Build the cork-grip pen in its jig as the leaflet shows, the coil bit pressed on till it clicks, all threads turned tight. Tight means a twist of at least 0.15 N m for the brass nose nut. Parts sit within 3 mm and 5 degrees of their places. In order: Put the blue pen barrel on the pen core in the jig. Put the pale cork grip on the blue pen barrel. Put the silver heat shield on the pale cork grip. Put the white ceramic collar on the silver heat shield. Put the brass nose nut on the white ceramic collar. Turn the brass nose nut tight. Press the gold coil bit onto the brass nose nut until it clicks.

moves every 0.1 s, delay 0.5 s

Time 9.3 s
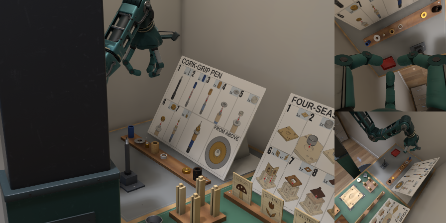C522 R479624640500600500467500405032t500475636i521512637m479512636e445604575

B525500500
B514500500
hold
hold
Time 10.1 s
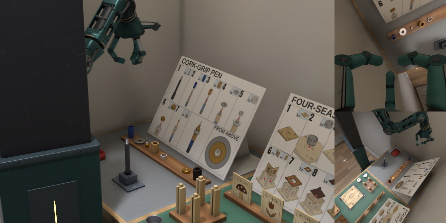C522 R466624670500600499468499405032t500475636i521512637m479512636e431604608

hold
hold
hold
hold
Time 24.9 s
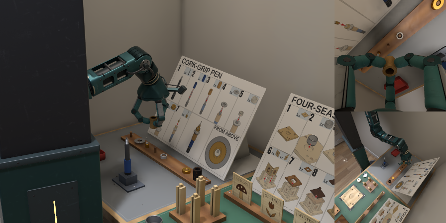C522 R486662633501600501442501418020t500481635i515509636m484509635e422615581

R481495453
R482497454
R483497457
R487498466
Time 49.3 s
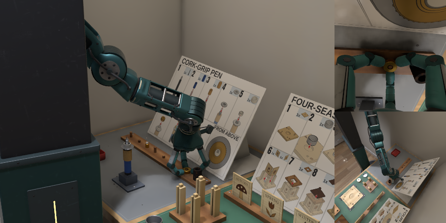C522 R512690602500600500516500401024t500480637i517510637m482510637e459598577

Ri494496496m507496496
hold
hold
R500495500
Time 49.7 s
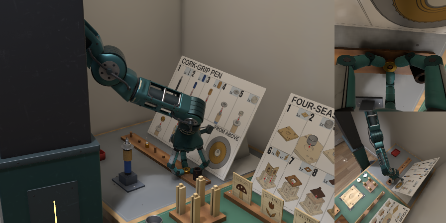C522 R512690602500600500516500401022t500481636i516509636m483510636e459598577

R501489500
R500478500
R499467500
R496456499500501500500
R492449498500503500500
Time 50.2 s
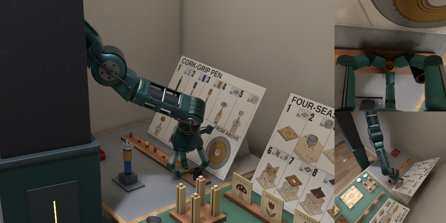C522 R512690602500600500516500401021t500481635i516509635m484509635e459598577

R484448495500505500500
R476452493500505501500
R466460490500505501500
R458468487500505501500
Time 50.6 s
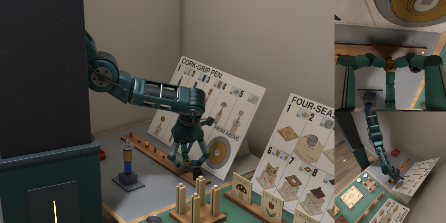C522 R512682602500600500516500401021t500481635i516509635m484509635e453602576

R450479485500505501500
R447487485500504501500
R447493485499504501500
R450495486499505501500
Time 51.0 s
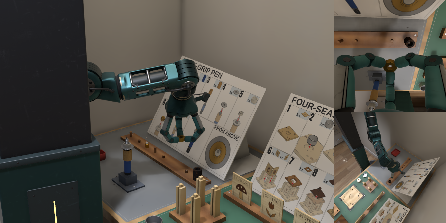C522 R506661600501600500511500401021t500481635i516509635m484509635e442609575

R460497489500505501500
R473498492500504501500
R486499496500502501500
hold
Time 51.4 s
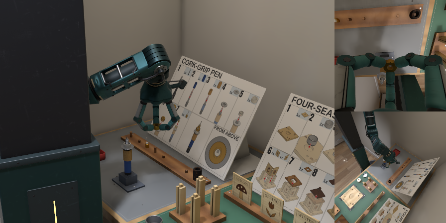C522 R487651595501600501504501400021t500481635i516509635m484509635e424615572

hold
hold
R500507499
R500513499
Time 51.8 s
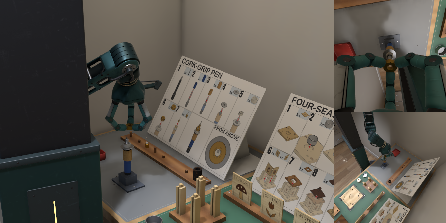C522 R470649590501600500497500400021t500481635i516509635m484509635e408617570

R500515500
R500513500
R500511500
R500510500
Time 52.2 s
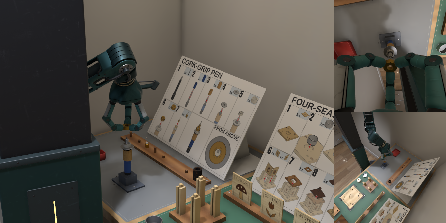C522 R469649590500600500497500400021t500481635i516509635m484509635e407617570

R500509500
R499508500
R500505500
R500502500
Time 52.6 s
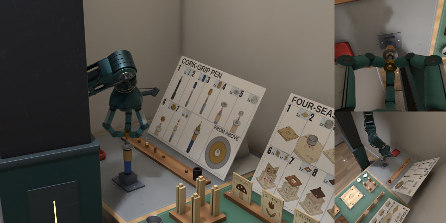C522 R469654589500600500497500400021t500481635i516509635m484509635e405617570

hold
hold
R500501500500520500500t500505498i493495495m507495496
R500501500500539500500i492494495m508494495
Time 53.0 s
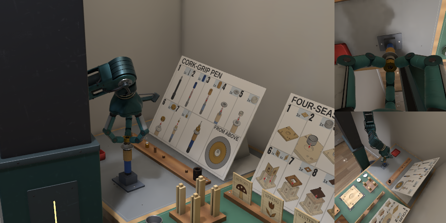C522 R468658589500600500497500400021t500481635i516509635m484509635e404617570

R499500500500547500500t500506497i492494494m508494494
R499500500500548500500i492494494m508494494
R500501500500548500500i492494494m508494494
R501501500500545499500t500504498i494495496m506495496
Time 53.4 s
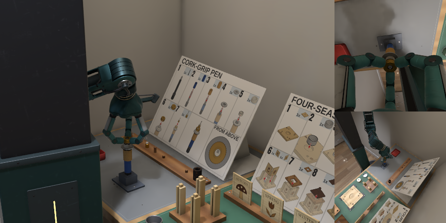C522 R469659589500600500494500400021t500481635i516509635m484509635e404617570

R501500501500533499500t500501500i498498499m502498499
R501500501500515499500t500499500i501500500m499500500
R500501500499487500500t500499500i501501500
R500501500499462500500t500498500i502501500m498501500
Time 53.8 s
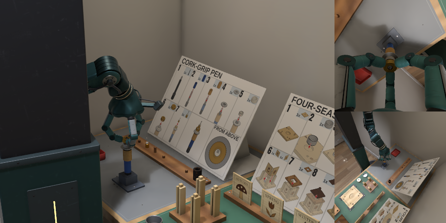C522 R468659589499600500433500426020t500481635i516509635m484509635e394616569

R500500500500448500500
R501500500501444500500
R501500500501442500500
R501500500500443500500t500502501i500500501m501500501
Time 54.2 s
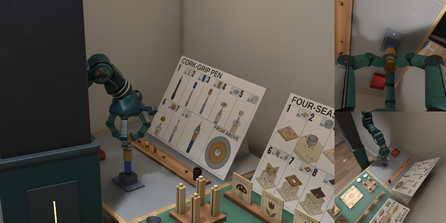C522 R468659589500600501411500454023t500480636i517510635m483510636e390615567

R501499500500457500500t500502500i499499500m501499500
R500499500500477501500t500501501i500500501m500500501
R500500500500509501500t500501499i498499499m502499499
R499501500500538501500t500504498i495497497m505497497
